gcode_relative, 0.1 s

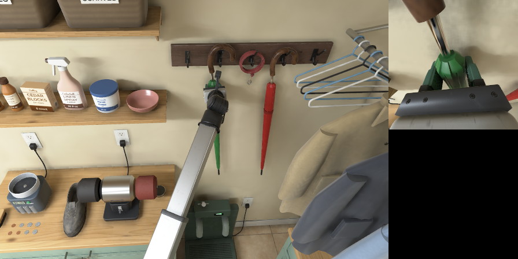R 1055 -487 590, 98 -3 -22, 0 -99 11, 46. Camera 31 -322 1303, 72 -6 -69, -6 -100 2

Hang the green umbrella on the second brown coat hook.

G91 G1 X2.4 Y0.2 Z-6.0 A0.0 B0.0 C0.0 S35.8
